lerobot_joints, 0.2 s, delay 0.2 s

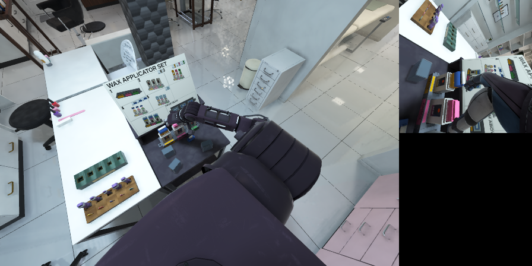R joints 5 45 -22 110 36 -53 -19, 456 -224 193, 24 -23 -94, 72 70 1, 75, tips 12 -5 105, 19 83 105, 6 83 106, -8 34 55, -18 33 50. Torso joints 815. Base. Head -44 61. Camera 97 -48 783, 35 -34 -87, -69 -72 0
{"j1.pos": 5.0, "j2.pos": 44.6, "j3.pos": -22.3, "j4.pos": 110.1, "j5.pos": 35.6, "j6.pos": -52.8, "j7.pos": -18.7, "grip.pos": 93, "thumb_x.pos": 12.2, "thumb_y.pos": -4.9, "thumb_z.pos": 104.5, "index_x.pos": 19.5, "index_y.pos": 82.9, "index_z.pos": 105.4, "middle_x.pos": 5.6, "middle_y.pos": 83.2, "middle_z.pos": 105.6, "ring_x.pos": -8.3, "ring_y.pos": 34.0, "ring_z.pos": 55.1, "little_x.pos": -18.0, "little_y.pos": 33.1, "little_z.pos": 49.9, "t1.pos": 815.2, "forward.pos": 0.0, "left.pos": 0.0, "turn_left.pos": 0.0, "pan.pos": -43.9, "tilt.pos": 60.9}

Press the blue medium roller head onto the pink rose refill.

{"j1.pos": 12.4, "j2.pos": 57.6, "j3.pos": -29.2, "j4.pos": 95.6, "j5.pos": 86.4, "j6.pos": -53.5, "j7.pos": -70.1, "grip.pos": 94, "thumb_x.pos": 12.6, "thumb_y.pos": -5.1, "thumb_z.pos": 104.3, "index_x.pos": 19.5, "index_y.pos": 83.0, "index_z.pos": 105.4, "middle_x.pos": 5.6, "middle_y.pos": 83.3, "middle_z.pos": 105.6, "ring_x.pos": -8.3, "ring_y.pos": 34.3, "ring_z.pos": 54.7, "little_x.pos": -17.8, "little_y.pos": 33.2, "little_z.pos": 49.9, "t1.pos": 815.5, "forward.pos": -0.1, "left.pos": -0.2, "turn_left.pos": 0.0, "pan.pos": -43.9, "tilt.pos": 60.9}
